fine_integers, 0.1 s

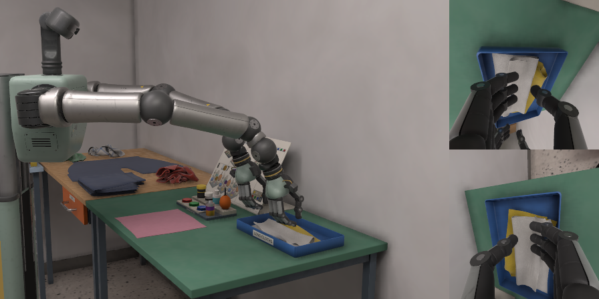R 827 -230 95, 41 6 -91, -80 -47 -39, 20, tips 0 -20 145, 23 18 146, 0 18 147, -23 18 147. L 747 -53 95, 40 -4 -92, 81 49 33, 21, tips 0 20 145, 23 -18 147, 0 -18 146, -23 -18 147. Base. Camera 546 -1745 566, 5 98 -17, 100 -5 0
82713,-23029,9517,-24380,14495,-4754,2019,0,-1994,14499,2303,1813,14627,0,1796,14652,-2303,1782,14671,74674,-5315,9514,14069,23722,2393,2069,0,2024,14479,2303,-1797,14666,0,-1815,14637,-2303,-1814,14663,0,0,0

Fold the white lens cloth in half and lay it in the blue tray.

82730,-23031,9536,-24392,14511,-4753,2003,0,-1983,14492,2303,1824,14622,0,1783,14657,-2303,1761,14669,74648,-5213,9298,14059,23743,2387,2046,0,2011,14492,2303,-1765,14660,0,-1813,14630,-2303,-1836,14657,5,-9,0
